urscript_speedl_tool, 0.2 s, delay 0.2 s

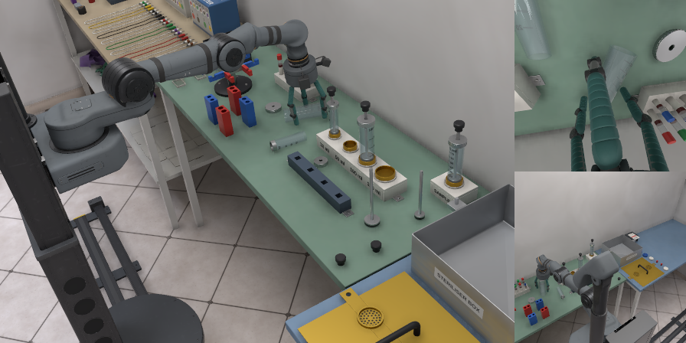R 29 1046 1648, 8 99 8, -91 4 41, 90. Base. Camera 1069, -8 60 79, 99 13 0

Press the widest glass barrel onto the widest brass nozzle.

speedl(in_tool([0.002, -0.001, 0.001, 0.00, 0.00, 0.00]), a=5)
rq_move(155)
set_base([0.000, 0.000, 0.00])
